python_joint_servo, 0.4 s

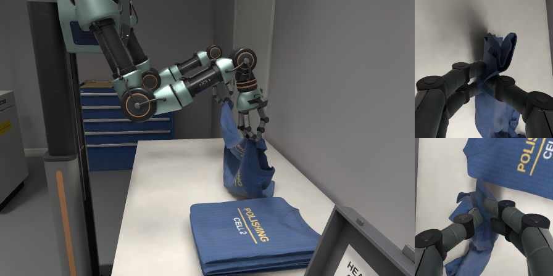R joints 16 6 102 6 -104 161, 548 -269 285, 25 0 -97, -91 -34 -24, 0, tips 0 -8 146, 12 6 148, -12 12 145. L joints 17 6 102 6 -104 161, 549 267 287, 24 0 -97, 91 -35 23, 0, tips 0 9 145, 12 -5 147, -12 -5 147. Torso joints 939. Base. Camera 271 -1129 559, 13 94 -31, 99 -13 2
right.servo_j([0.284, 0.104, 1.787, 0.106, -1.808, 2.814])
right.gripper.move(0.000)
right.move_thumb(0.000, -0.008, 0.146)
right.move_index(0.012, 0.006, 0.148)
right.move_middle(-0.012, 0.012, 0.145)
left.servo_j([0.294, 0.111, 1.777, 0.112, -1.815, 2.810])
left.gripper.move(0.000)
left.move_thumb(0.000, 0.009, 0.145)
left.move_index(0.012, -0.005, 0.147)
left.move_middle(-0.012, -0.005, 0.147)
torso.move(0.939)
base.move(0.000, 0.000, 0.000)

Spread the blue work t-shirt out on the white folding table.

right.servo_j([0.285, 0.101, 1.788, 0.102, -1.813, 2.822])
right.move_thumb(0.000, 0.021, 0.128)
right.move_index(0.012, -0.021, 0.134)
right.move_middle(-0.012, -0.007, 0.137)
left.servo_j([0.292, 0.113, 1.779, 0.115, -1.815, 2.812])
left.move_thumb(0.000, -0.020, 0.128)
left.move_index(0.012, 0.018, 0.134)
left.move_middle(-0.012, 0.017, 0.134)
base.move(-0.063, 0.030, 0.005)
